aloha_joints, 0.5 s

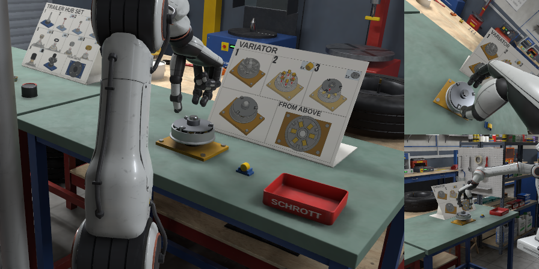R joints -53 9 90 -41 61 28, 485 466 998, -1 -1 -100, 95 33 -1, 70, tips 21 18 177, 33 108 178, 9 112 178, -14 57 94, -30 56 85. Torso joints 354. Base. Camera -199 -567 1376, 54 76 -36, 83 -56 6
[-0.918, 0.156, 1.573, -0.719, 1.060, 0.481, 0.51, 0.021, 0.018, 0.177, 0.033, 0.108, 0.178, 0.009, 0.112, 0.178, -0.014, 0.057, 0.094, -0.030, 0.056, 0.085, 0.354, 0.000, 0.000, 0.000]

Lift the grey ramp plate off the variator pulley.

[-0.916, 0.162, 1.575, -0.707, 1.029, 0.488, 0.32, 0.021, 0.031, 0.176, 0.033, 0.095, 0.177, 0.009, 0.098, 0.177, -0.014, 0.057, 0.094, -0.030, 0.056, 0.084, 0.354, 0.000, 0.000, 0.000]
